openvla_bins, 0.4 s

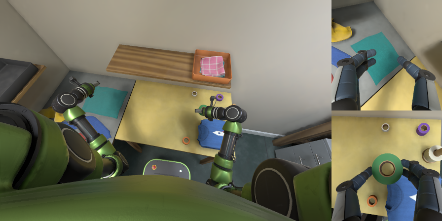R 235 -2 775, -1 -9 100, 100 1 1, 57, tips 0 -37 145, 12 38 147, -12 38 146. L -440 -129 741, -32 -24 92, 77 -63 10, 47, tips 0 33 145, 12 -31 146, -12 -32 147. Base. Camera 869, 0 -46 -89

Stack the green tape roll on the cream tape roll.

190 119 130 128 142 158 86 128 128 128 128 128 128 128 128 128 128 128 128 128 128 128 95 128 128 128 128 128 128 128 128 128 128 128 128
